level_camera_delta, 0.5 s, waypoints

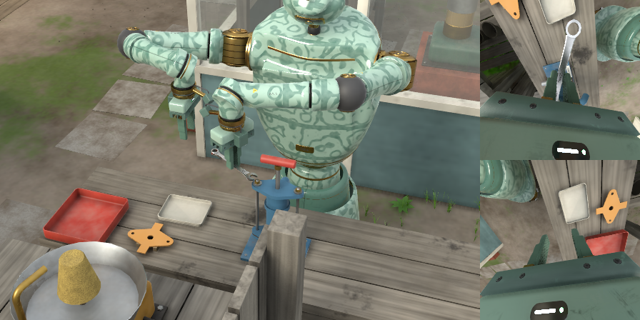R -168 1058 1550, 0 100 1, -34 1 -94, 44. L -36 1062 1400, 0 100 1, 75 -1 66, 13. Base. Camera 1316, -1 60 80, 100 2 0

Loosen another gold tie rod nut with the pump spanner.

R500500500 L497487502500500500488 B500500500
